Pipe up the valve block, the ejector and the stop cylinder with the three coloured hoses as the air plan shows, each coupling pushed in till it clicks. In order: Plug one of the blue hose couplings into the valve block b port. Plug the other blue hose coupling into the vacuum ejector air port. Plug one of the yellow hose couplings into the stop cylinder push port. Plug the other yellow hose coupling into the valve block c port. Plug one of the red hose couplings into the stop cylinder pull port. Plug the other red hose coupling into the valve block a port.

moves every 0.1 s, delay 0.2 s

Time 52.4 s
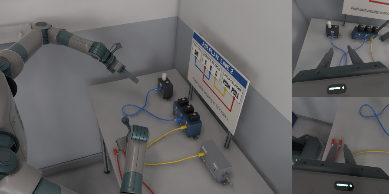C538 R474761483474583549589500546028e475731371 L483726571564575516547479414061e362671595

hold
hold
R499499499
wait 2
R499499498 L500499496
R499498498
hold
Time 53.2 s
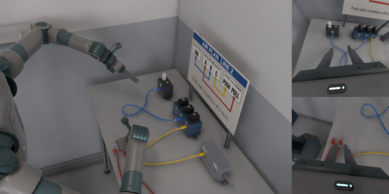C538 R474762484474583549588500547028e475731371 L483726571564575516547479414061e362671595

hold
hold
R497508503500498500500
R494517507500496500500
R492524511
R492525513e490513513
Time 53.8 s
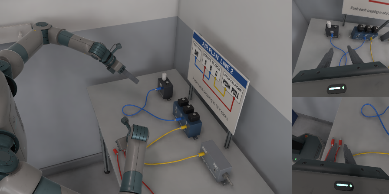C538 R474762484474583549588500547028e475731371 L483726570564575516547479414061e363671595

R492521511
R493517509501499499500
R496510505 L499498498
hold
R499501500500500500500
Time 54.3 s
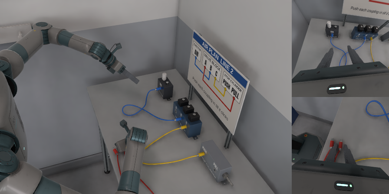C538 R471772489472583548586500550028e472736376 L483726571564575516547479414061e363671595

hold
hold
hold
R499498498500500500472
hold
hold
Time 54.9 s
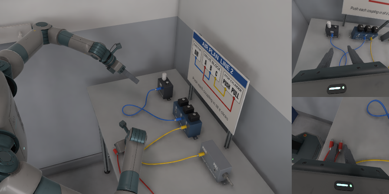C538 R471773490472583548586500551028e471736376 L483726570564575516547479414061e363671595

R500499499
R502492499500502500500
R505479497500506500500
R511467494500512501500
R519461490500518502500
